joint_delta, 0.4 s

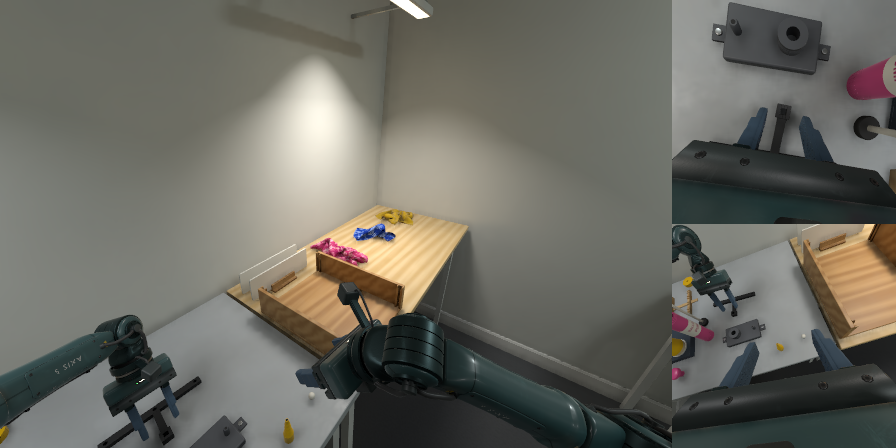R joints 44 31 -55 129 -144 80 33, 427 -13 258, 53 48 -70, 67 -75 0, 74. L joints 58 42 -75 52 -85 86 -131, 479 334 44, -30 -28 -91, -68 73 0, 46. Torso joints 486. Base. Head -5 24. Camera 121 -8 648, 91 -8 -41, -9 -100 0

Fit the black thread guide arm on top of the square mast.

L472488496495495468499500 B500500500
